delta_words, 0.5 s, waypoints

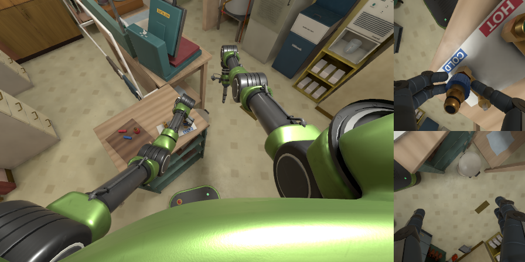R 164 753 649, -1 100 10, -3 -10 99, 126, tips 0 -75 146, 12 74 147, -12 74 147. L -75 863 472, 19 98 -9, -89 21 40, 36, tips 0 28 129, 12 -26 130, -12 -26 131. Base. Camera 919, 0 90 44, 100 0 0

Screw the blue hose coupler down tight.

R near 1 L left 2 away 2 ccw 67 close 1t500499500i500499500m500499500 B500500500
